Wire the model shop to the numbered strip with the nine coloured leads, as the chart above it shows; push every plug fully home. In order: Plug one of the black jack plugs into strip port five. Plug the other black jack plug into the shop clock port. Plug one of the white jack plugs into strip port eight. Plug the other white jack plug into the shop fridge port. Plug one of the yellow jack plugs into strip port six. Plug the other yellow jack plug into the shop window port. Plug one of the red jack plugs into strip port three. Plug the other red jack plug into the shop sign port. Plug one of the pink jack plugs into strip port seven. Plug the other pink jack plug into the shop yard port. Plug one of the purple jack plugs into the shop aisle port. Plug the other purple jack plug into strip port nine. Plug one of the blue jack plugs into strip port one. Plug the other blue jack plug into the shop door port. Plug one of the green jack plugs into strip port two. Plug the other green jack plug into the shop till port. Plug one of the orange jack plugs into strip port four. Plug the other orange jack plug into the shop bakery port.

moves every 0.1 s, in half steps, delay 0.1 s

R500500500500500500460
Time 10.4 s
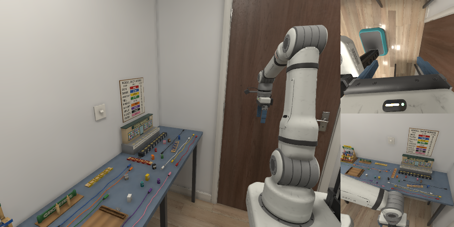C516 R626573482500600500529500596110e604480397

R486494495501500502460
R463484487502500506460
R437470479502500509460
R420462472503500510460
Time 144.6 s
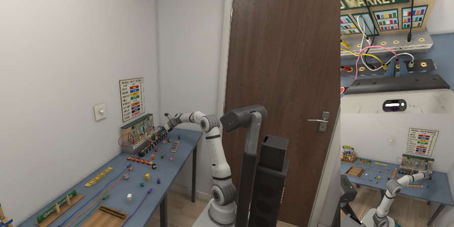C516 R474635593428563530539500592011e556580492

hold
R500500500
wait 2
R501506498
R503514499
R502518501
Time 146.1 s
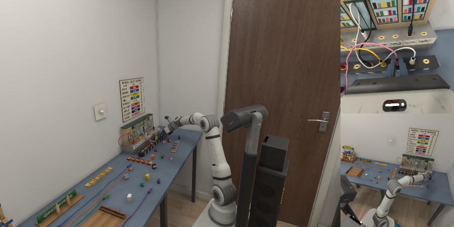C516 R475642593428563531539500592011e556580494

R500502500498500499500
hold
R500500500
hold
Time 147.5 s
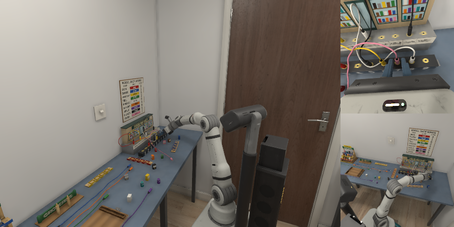C516 R476640592429563530539500592023e556580493

R540460483493502493504
R545454481489506488500
R546454480485508483500
R542456475481510478500
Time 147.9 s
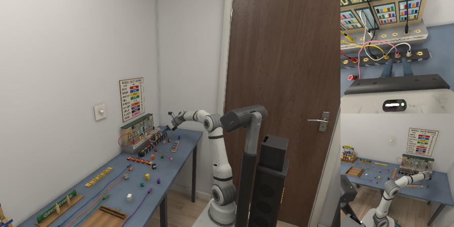C516 R486630588435571528543504590027e561577486

R537464469477512473500
R529476459475514472500
R521490449474514474500
R514502438474514474500
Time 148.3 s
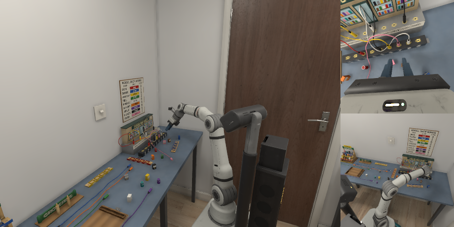C516 R493625579452586519553511584027e561576483

R511512431473514471500
R508514429475512472500
R508516429474512474500
R509516427474514474500
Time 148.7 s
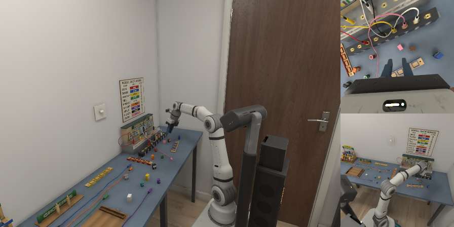C516 R495627564471596506564514576027e560576480

R509516427474514474500
R508514429474512474500
R508514429472512473500
R508516429472512473500
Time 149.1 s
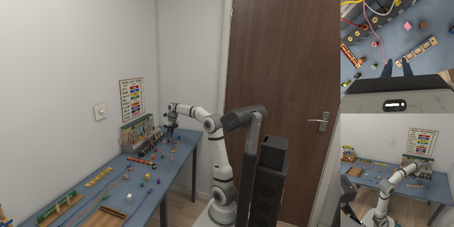C516 R497631549490599490574514566027e557576479

R509516427474512474500
R509514427474512474500
R507514426474514474500
R506514428474514474500
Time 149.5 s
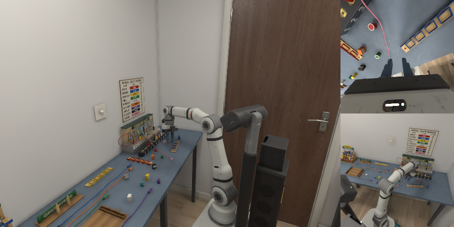C516 R499634533508596472582510556027e555576479

R508514429474512474500
R507514433474512474500
R507512438475512477500
R506510447481510481500
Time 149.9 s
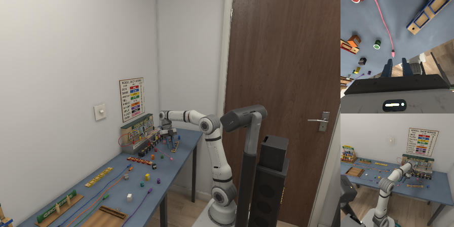C516 R500636520520587455588504548027e553577479

R504506460485506486500
R502502478491504492500
hold
hold
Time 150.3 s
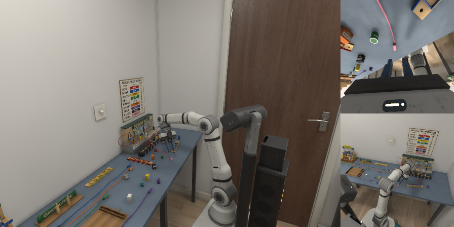C516 R501637513526581447590500543027e551577479

hold
hold
R498514499494502498500
R497530498489504495500
R494544498485504493500
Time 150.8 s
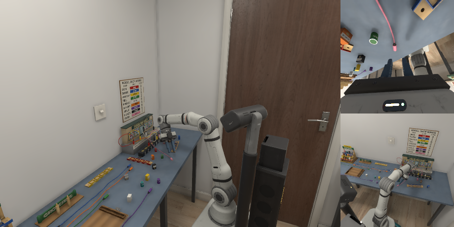C516 R500641513526578443591500542027e550578481

R495546497485504493500
R497544498489504495500
R498536499494502498500
R500524500
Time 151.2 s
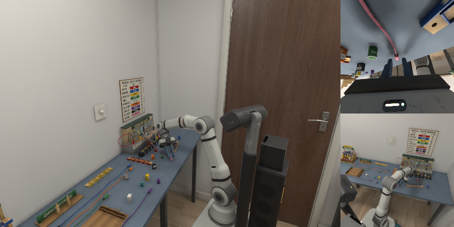C516 R500650512527572436592500540027e546580486

R500516500
R500508500
hold
R500506500500500500474
hold
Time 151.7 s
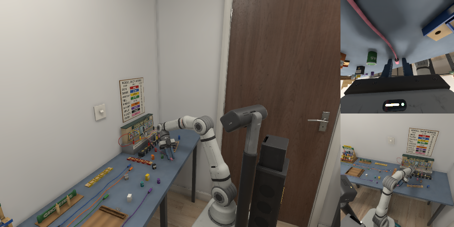C516 R500651512527572436592500540026e545580486

hold
hold
hold
hold
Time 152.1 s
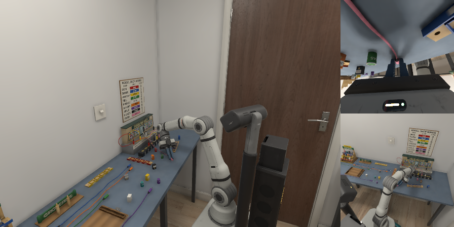C516 R500651513528572436592500540011e545581486

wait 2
R499492502503500502500
R498478503506500506500
R496458509509498513500
R495444518511498519500
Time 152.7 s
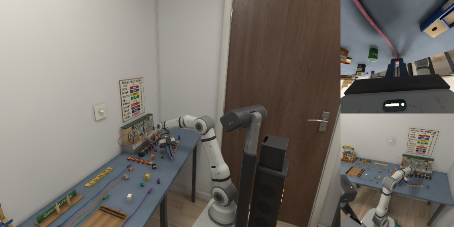C516 R499647514524575439591503540011e548579484

R493436529515498524500
R492432535520496527500
R488430537522496528500
R487428539522496528500
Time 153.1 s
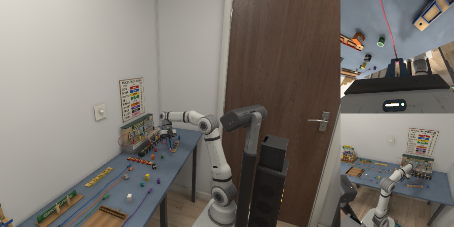C516 R497632521510586451589515544011e553577480

R487426542524494530500
R489426543524494530500
R489424543525494528500
R488422545525492528500
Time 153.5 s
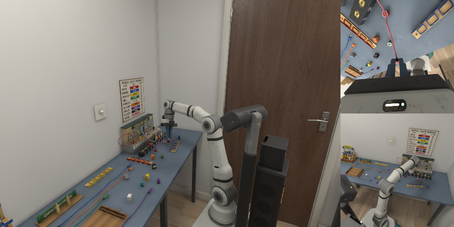C516 R495616530492594467582525551011e557576478

R486422544526492526500
R485422545526492526500
R487420546529492526500
R487418546530492524500
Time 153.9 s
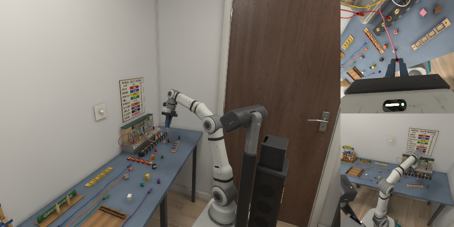C516 R492599540475596485573529562011e558576479

R486422548528492523500
R483432553526490522500
R480454561524490518500
R475478569522490517500
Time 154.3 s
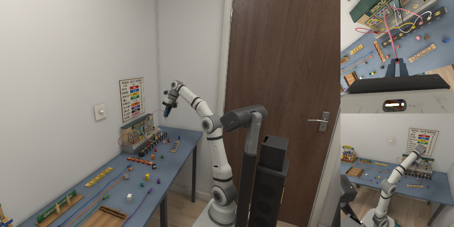C516 R488584552461592501564526572011e556577484

R467504581519490515500
R459520586517490514500
R451528592519490512500
R446528591520490513500
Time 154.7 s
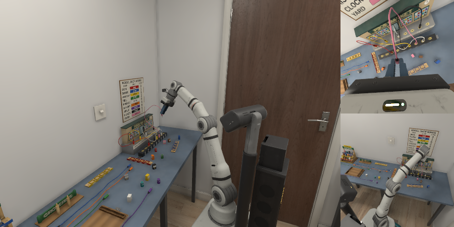C516 R480587570452587510556521580011e550582495

R446528591520488513500
R451530592520488513500
R464538593520492513500
R477546592519494512500
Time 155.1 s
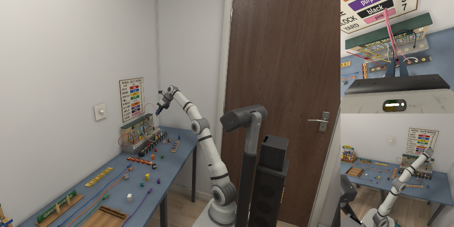C516 R470594590444581518547514587011e544591508

R489552591517494511500
R495558592516494508500
R499560587516496508500
R497560579516496508500
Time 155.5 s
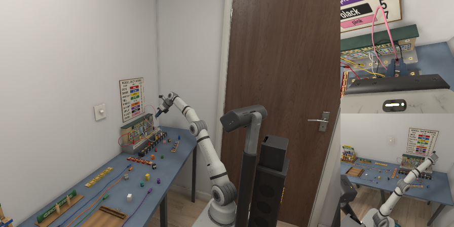C516 R468607609438574525543506590011e544597517

R495560563513496506500
R491560547508496505500
R492554528507496504500
R493548515
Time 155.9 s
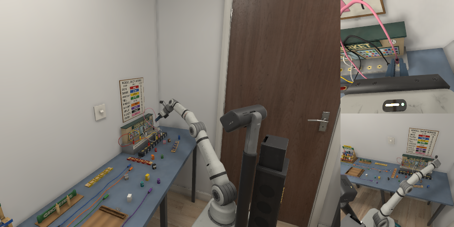C516 R467620620434570528540501592011e544601521

R494536506
R496526502
R498514499
hold
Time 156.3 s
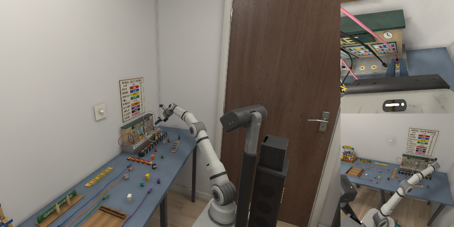C516 R466625621434569528539501592011e544601521

R501500498
hold
hold
hold
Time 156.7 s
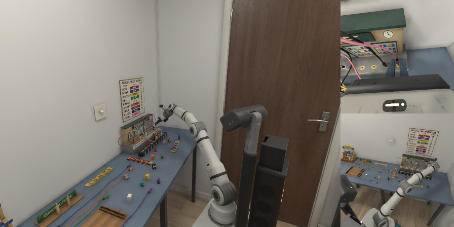C516 R466626620434569528539500592011e544600520

hold
R502506501
R502512501
R503516499
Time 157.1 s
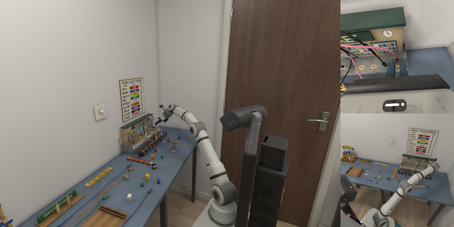C516 R466627621434569528539501592011e544600520

R503516499
R502516501
R500514500
hold
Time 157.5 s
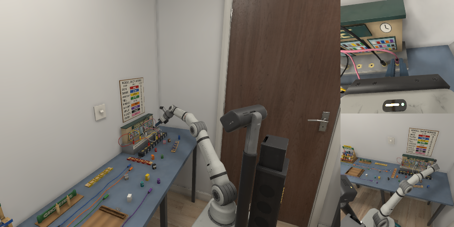C516 R467630620433569528539500592011e545599519

hold
R500506500499498497500
hold
hold
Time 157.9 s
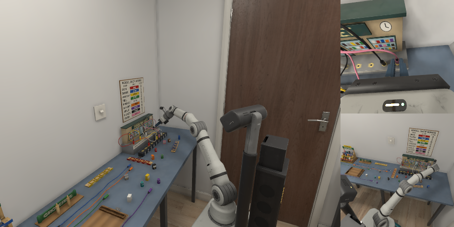C516 R467630620433569528539500592011e544599520

hold
R499510502499500497500
R499518502
R499524502498500496500
R499530502
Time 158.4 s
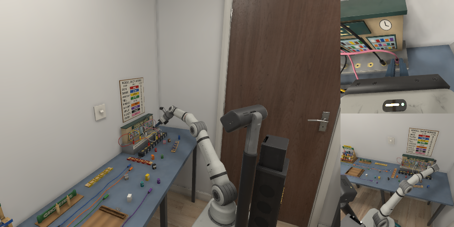C516 R467631620434569528539500592011e544599520

R499528502496500495500
R499518502
R499510502498500496500
R502500501500500500500
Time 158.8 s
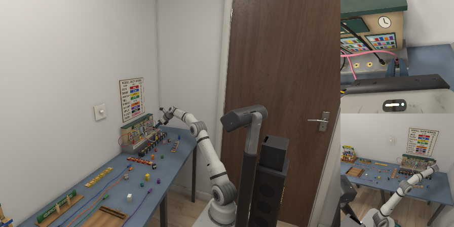C516 R466632620434570528539500592011e544600520

hold
R502498501
hold
hold
R502498501500502500511
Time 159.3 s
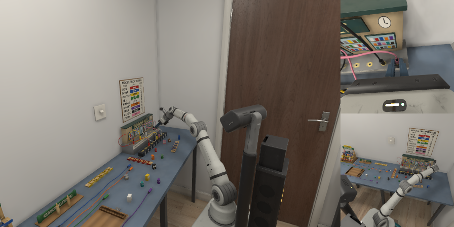C516 R466632620434570528539500592011e544599520

hold
hold
hold
hold
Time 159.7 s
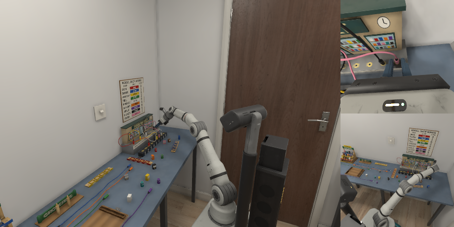C516 R467632621434570528539500592022e544599520

hold
hold
hold
R510490495
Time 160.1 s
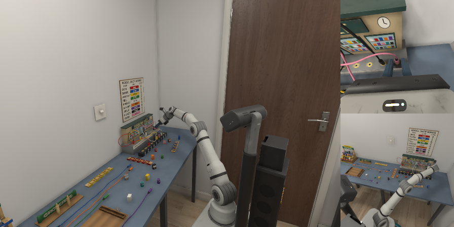C516 R467632621434570528539500592022e544599519

R521476490500498500500
R534460484501496498500
R542454482502496494504
R547444475505492489500
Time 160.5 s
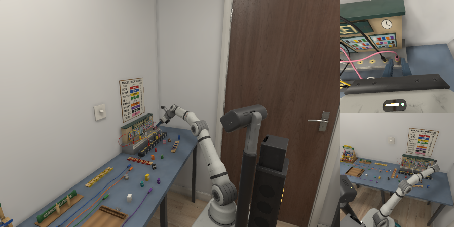C516 R472626618434570527538499593022e548595516

R546440470507488485500
R538448456508484484500
R528462445509482479500
R515482429509482479500
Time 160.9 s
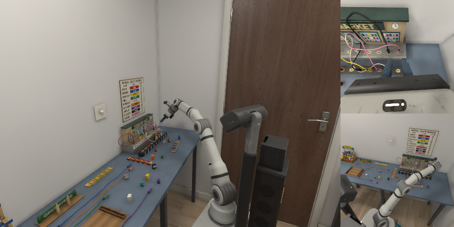C516 R481615610439575525528491595026e551590510

R503502418509484479500
R498508411509484479500
R496512410509482479500
R496514410509482479500
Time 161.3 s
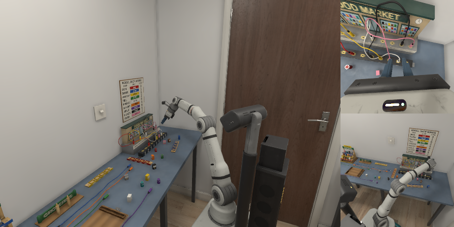C516 R481615593449582524514481597026e554581495

R496514410507484481500
R495512409507484481500
R496512410507484478500
R495512411507482478500
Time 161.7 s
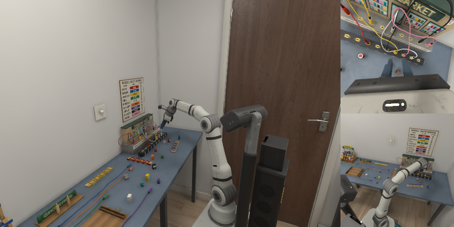C516 R480618573458588523498474596026e557576481

R495514411507482481500
R496514410507484481500
R496512410509484479500
R495512411509484479500
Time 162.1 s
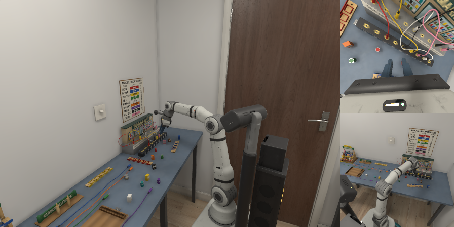C516 R479620554469592524482469593026e561573470

R495512411507484481500
R495512411507482481500
R495512411507482481500
R495512411507484481500
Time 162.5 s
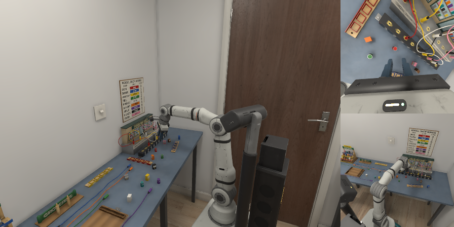C516 R478623534479594527466467588026e566572462

R497514412507484481500
R495514411506484480500
R495512411506484480500
R494512413507484481500
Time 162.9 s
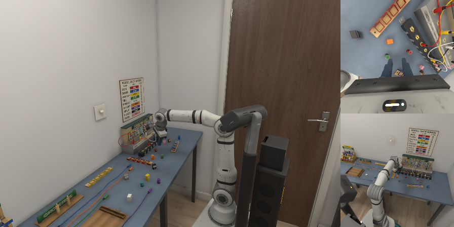C516 R477626515489595531451468581026e569572459

R496512414507482481500
R494514413507482481500
R494514413507484481500
R495512411507484481500
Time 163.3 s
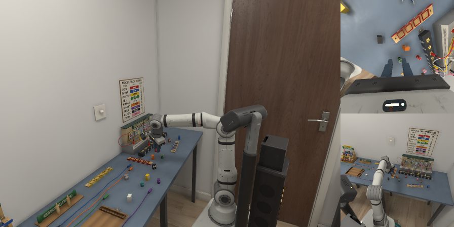C516 R476629496498593536436471571026e568572458

R495512411506484480500
R494512413506484480500
R494514413507484481500
R496512414507484481500
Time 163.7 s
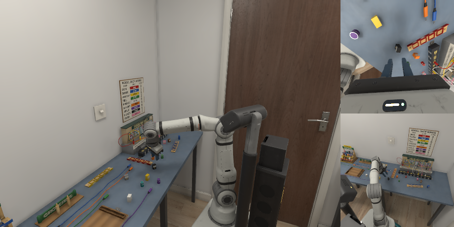C516 R474631477507590542425477562026e563573456

R494512413507484481500
R494512413507484481500
R494512413507484481500
R494512413506484480500
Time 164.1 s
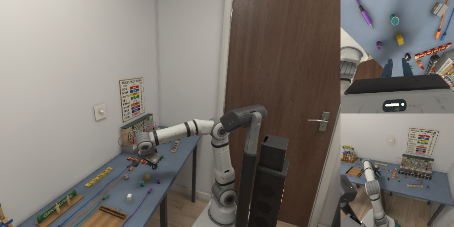C516 R473633461513586549416483552026e557574453

R494514413506484480500
R495512419507484481500
R497510424506486483500
R495510437504488486500
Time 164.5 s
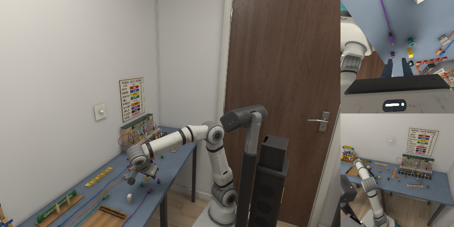C516 R472636440519580556408495539026e545577443

R497508453505490489500
R500504474
hold
hold
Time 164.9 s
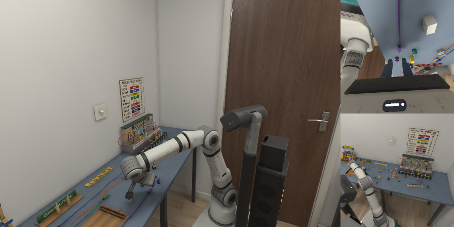C516 R472638431521577560406500534026e541579440

hold
hold
R497514508500502500500
R496530514500504500500
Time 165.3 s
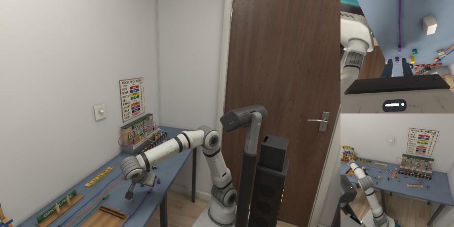C516 R472638432521578559406500534026e541579440

R496542517500504500500
R498546518500504500500
R497542512
R497536505500502500500
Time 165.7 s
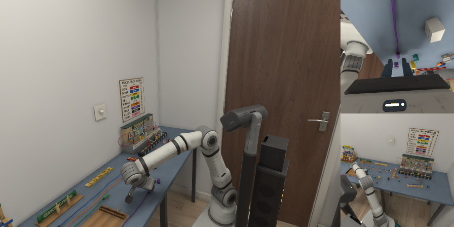C516 R471648436523578559407500537026e539580440

R499526502
R500518500
hold
R500508500498500499475
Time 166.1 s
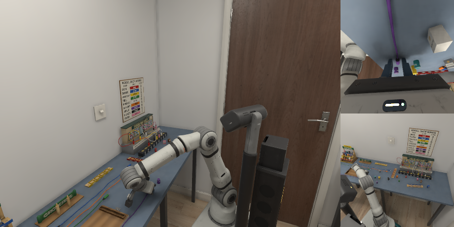C516 R471651436523577559407500537025e538580440

hold
hold
hold
hold
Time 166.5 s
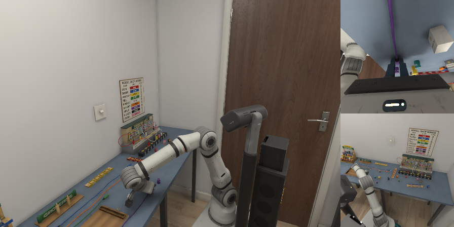C516 R471651435524578558407501538011e538580440

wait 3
R504496505
R513484509499502502500
R532472516499504502500
R551470521500506500500
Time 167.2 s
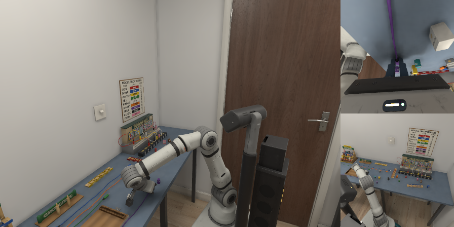C516 R473649437524578558408500538010e542579442

R572472529500508500500
R586476536500508500500
R587480549499508502500
R581484559498510499500
